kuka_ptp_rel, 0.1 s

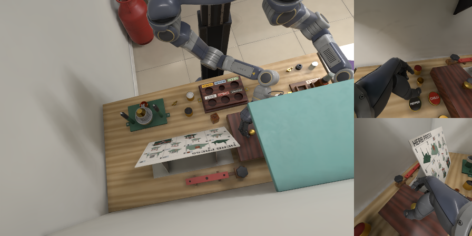R joints -83 39 36 74 -72 -88 122, 467 119 137, 59 24 -77, 38 -93 1, 66, tips 15 6 124, 24 87 125, 6 87 125, -10 40 66, -21 39 59. L joints 98 50 -87 95 84 -54 10, 469 337 126, 14 -63 -77, -98 -21 0, 29, tips 16 -16 125, 15 -77 126, 6 -44 74, -10 -40 66, -21 -39 59. Torso joints 609. Base. Camera 664 -110 999, -32 -13 -94, 5 99 -16

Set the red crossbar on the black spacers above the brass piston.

R: PTP_REL {A1 1.67, A2 0.73, A3 -0.06, A4 -1.51, A5 0.08, A6 1.33, A7 -0.12}
R: GRIP(67.3)
R: SET_thumb({thumb_x 0.0, thumb_y -1.0, thumb_z 0.0})
L: PTP_REL {A1 -0.07, A2 0.01, A3 0.01, A4 -0.06, A5 0.00, A6 0.02, A7 0.01}
L: GRIP(29.3)
